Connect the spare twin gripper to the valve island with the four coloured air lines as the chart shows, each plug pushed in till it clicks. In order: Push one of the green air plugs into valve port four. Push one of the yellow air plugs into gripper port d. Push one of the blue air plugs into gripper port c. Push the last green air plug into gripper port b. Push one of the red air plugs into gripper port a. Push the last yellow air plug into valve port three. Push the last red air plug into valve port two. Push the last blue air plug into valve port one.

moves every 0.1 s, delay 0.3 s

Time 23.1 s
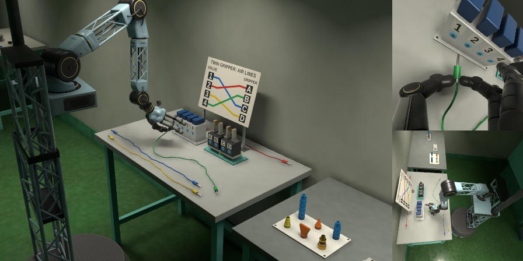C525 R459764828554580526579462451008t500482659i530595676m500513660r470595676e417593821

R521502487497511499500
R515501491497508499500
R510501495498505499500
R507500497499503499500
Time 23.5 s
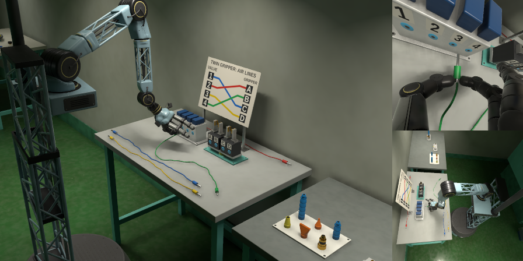C525 R473764819561579510564459435008t500482659i530595676m500513660r470595676e417595822

hold
R501500499500501500500
hold
hold
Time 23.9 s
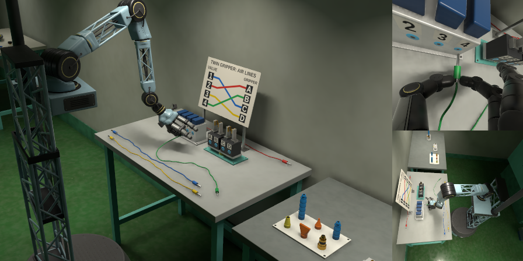C525 R478765816562578503558456431008t500482659i530595676m500513660r470595676e415597824

hold
hold
hold
Rt500515490m500477485r500500501
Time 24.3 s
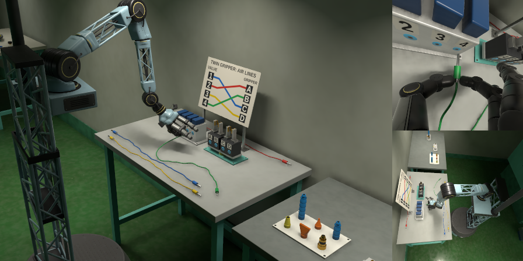C525 R478765816562578502558456431008t500482659i530595676m500513660r470595676e415597824

R501501501t500517489m500474483
R502501502m500474482r500499501
R502502503499500501500t500518488i500499501m500473482
R502503503
R502503503
R503503503
